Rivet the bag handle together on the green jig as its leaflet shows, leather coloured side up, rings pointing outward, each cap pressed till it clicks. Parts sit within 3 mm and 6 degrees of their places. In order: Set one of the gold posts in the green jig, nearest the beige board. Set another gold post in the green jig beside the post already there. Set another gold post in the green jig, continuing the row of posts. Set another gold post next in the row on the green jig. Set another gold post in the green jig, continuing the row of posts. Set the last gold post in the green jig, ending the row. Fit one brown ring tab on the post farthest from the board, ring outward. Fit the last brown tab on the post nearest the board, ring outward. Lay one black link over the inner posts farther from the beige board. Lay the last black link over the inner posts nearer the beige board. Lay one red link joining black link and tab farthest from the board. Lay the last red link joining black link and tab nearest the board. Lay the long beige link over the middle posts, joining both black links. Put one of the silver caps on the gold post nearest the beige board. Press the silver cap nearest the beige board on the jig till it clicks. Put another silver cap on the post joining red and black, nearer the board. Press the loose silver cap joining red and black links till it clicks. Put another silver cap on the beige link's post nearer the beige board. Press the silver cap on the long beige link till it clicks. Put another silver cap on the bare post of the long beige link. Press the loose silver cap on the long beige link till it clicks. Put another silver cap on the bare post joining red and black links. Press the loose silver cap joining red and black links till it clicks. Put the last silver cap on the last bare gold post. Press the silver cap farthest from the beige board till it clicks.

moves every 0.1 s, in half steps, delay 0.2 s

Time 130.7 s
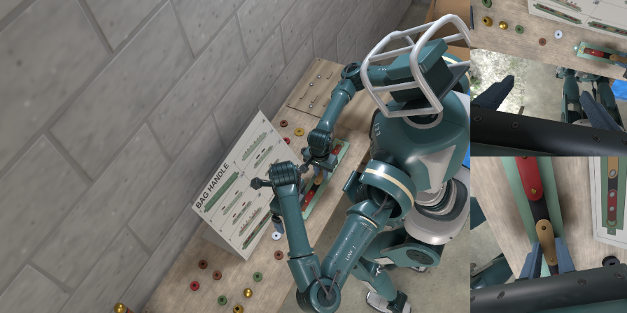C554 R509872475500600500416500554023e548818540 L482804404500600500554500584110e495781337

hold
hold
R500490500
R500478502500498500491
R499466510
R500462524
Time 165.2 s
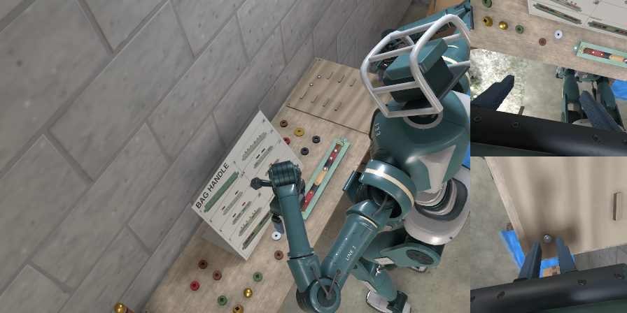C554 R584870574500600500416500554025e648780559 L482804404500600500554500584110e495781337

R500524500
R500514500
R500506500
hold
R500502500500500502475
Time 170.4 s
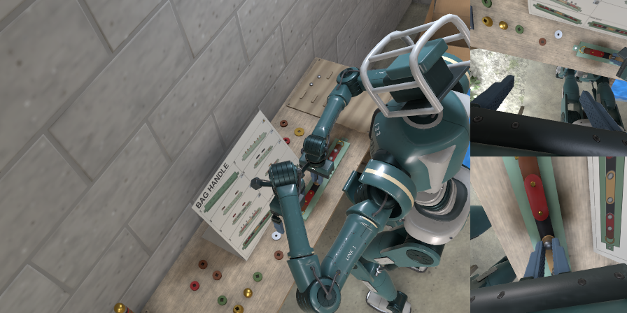C554 R505871469500600500416500554013e543817534 L482804404500600500554500584110e495781337

hold
hold
R500502500500500498510
R500502500500500498507
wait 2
R500496500
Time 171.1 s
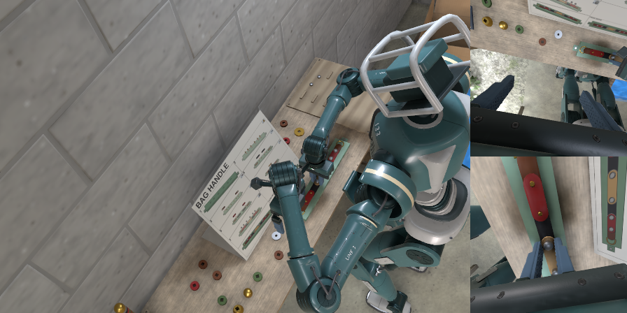C554 R505872469500600500416500554020e543818533 L482805404500600500554500584110e495781337

R500490500
R500486500
R500484500
R500488500
hold
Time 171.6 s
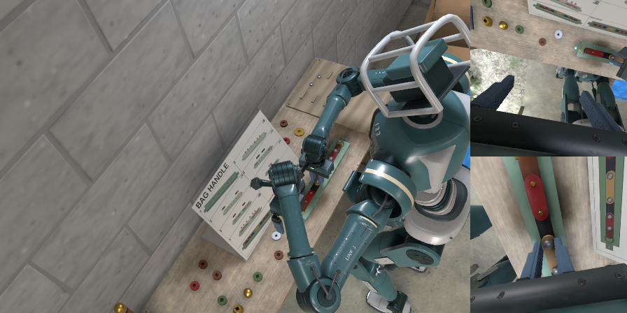C554 R505870469500600500416500554020e543817534 L482804404500600500554500584110e495781337

hold
R500500500500500500480
hold
hold
hold
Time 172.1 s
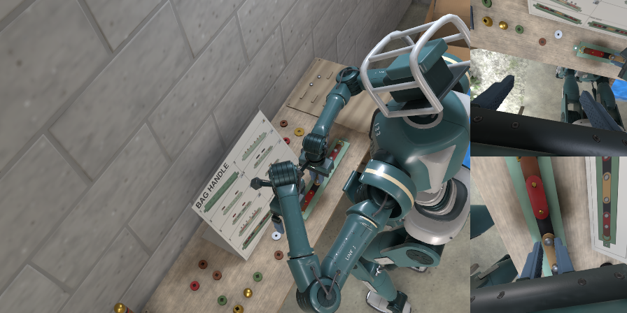C554 R505868469500600500416500554011e543816534 L482804404500600500554500584110e495781337

hold
hold
hold
R500506500
R500512500
R500516500
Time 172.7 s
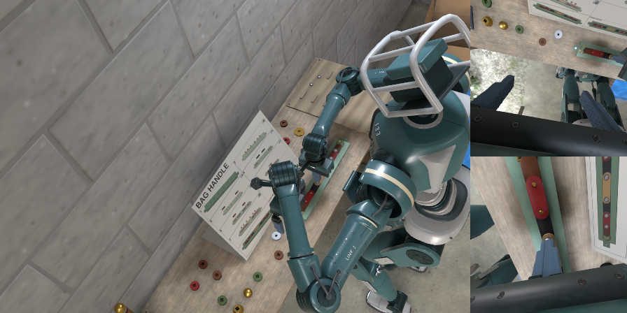C554 R505868469500600500416500554000e543816534 L482804404500600500554500584110e495781337

R500520500
R500526502
R500532502
hold
hold
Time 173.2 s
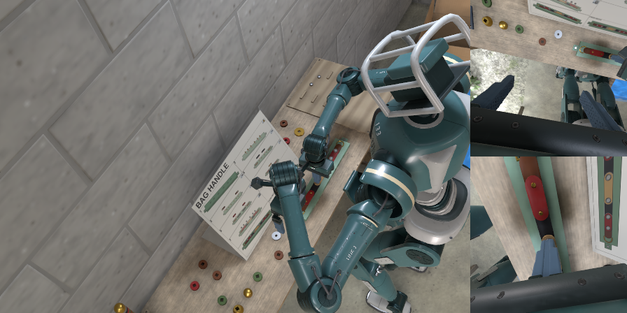C554 R505870469500600500416500554000e543817534 L482804404500600500554500584110e496781337

hold
hold
R502516502
R502500502500500500525
R502488504
R501478508
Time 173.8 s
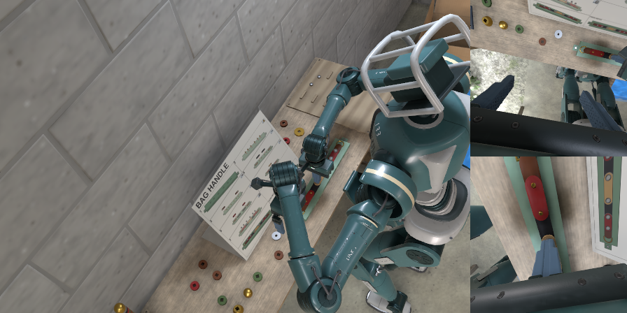C554 R505870469500600500416500554004e543817534 L482805404500600500554500584110e495781337

R503476526
R507482551
R508490579
R511496596
R512500604
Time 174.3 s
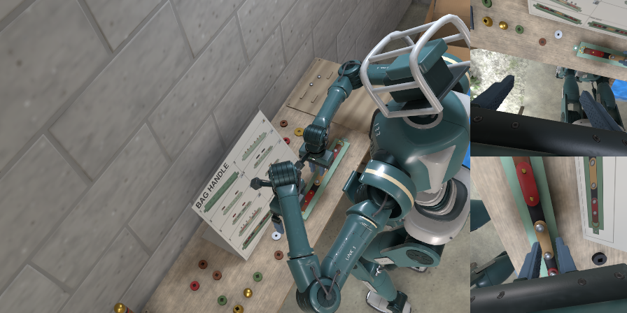C554 R506865480500600500416500554025e548813543 L482804404500600500554500584110e495781337

R512500604
R512500606
R512500604
R512500604
R512500606
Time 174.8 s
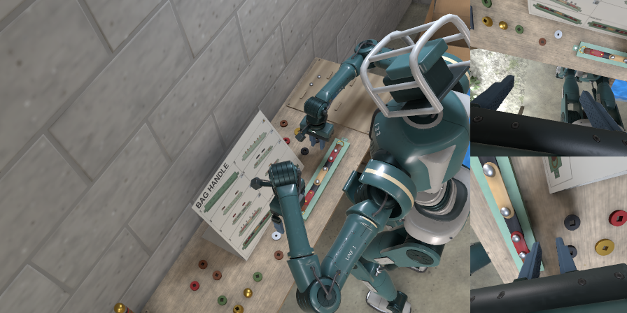C554 R509865505500600499416500554025e561810557 L482804404500600500554500584110e495781337

R510500605
R510500603
R512500604
R512500604
R512500606
